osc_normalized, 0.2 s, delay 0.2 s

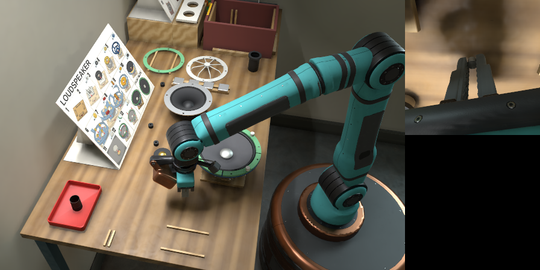R 601 292 856, 0 0 -100, -26 97 0, 12. Base. Camera 448 965 1848, 11 -67 -73, -98 -18 3

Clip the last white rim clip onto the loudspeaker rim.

[-0.050, -0.104, 0.211, 0.000, 0.000, 0.000, 1.00, 0.000, 0.000, 0.000]
